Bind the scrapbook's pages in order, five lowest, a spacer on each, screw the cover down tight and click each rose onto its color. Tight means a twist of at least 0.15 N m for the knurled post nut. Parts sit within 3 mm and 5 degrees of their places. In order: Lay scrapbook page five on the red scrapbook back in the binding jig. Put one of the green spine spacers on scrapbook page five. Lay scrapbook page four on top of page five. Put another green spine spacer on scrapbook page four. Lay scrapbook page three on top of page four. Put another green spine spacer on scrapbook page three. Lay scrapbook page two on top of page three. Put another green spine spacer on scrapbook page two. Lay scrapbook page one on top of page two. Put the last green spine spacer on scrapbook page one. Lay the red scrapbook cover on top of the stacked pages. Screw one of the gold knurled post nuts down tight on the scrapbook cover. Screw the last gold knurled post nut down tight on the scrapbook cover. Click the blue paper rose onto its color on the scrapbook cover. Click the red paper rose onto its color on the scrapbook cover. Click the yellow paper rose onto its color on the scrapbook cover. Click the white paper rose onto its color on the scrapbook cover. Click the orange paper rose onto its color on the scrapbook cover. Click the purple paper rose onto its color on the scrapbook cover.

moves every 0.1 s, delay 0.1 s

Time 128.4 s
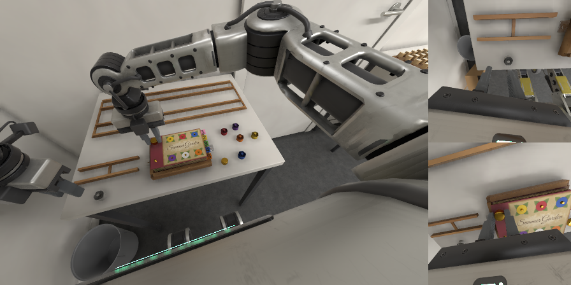C555 R454590310500600500598500518022e525523315 L416586268500600500600500502034e375526210 E483555

R500500500500561500500
R500500500500561500500
R500500500500561500500
R500500500500561500500
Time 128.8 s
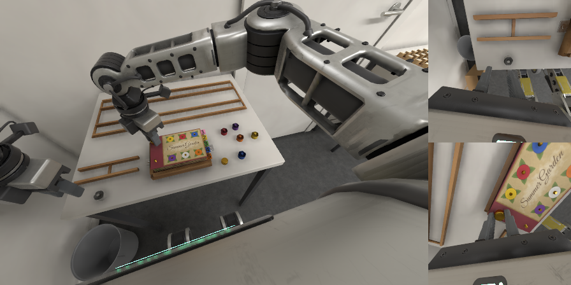C555 R454590310500600499576499435022e525522315 L416586268500600500600500502034e375526210 E483555

R500500500500561500500
R500500500501561500500e499492499
R500500500501562500500
R500500500500562500500
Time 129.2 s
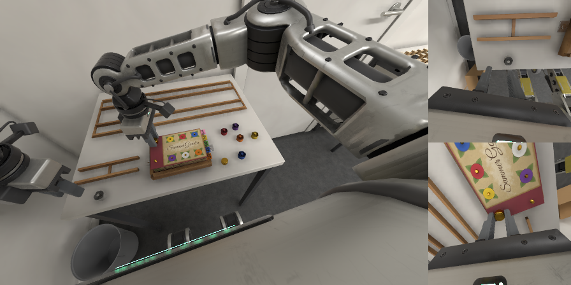C555 R454590310500600500496500400022e525521314 L416586268500600500600500502034e375526209 E483555

R500500500500561500500
R500500500500561500500
R500500500500561500500
R500500500500561500500
